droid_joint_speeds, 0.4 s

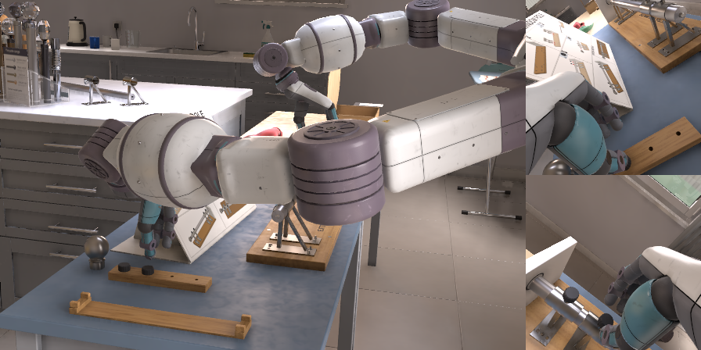R joints 128 38 -114 81 115 -114 -160, 704 -297 167, -7 -3 -100, -93 -35 7, 29, tips 21 33 154, 34 83 154, 9 83 154. L joints 95 56 -73 74 118 -68 -71, 784 360 66, 1 -8 -100, -19 98 -8, 29, tips 21 -33 153, 34 -83 155, 9 -83 155. Torso joints 435. Base. Camera 93 1379 533, 40 -88 -26, -91 -42 3

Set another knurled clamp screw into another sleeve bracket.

[0.00, 0.00, 0.00, 0.00, 0.00, 0.00, 0.00, 0.76, 0.000, 0.000, 0.000, 0.000, 0.000, 0.000, 0.000, 0.000, 0.000, 0.01, -0.04, -0.05, -0.13, 0.05, 0.00, -0.11, 0.75, 0.000, 0.000, 0.000, 0.000, 0.000, 0.000, 0.000, 0.000, 0.000, -0.001, 0.000, 0.000, 0.000]
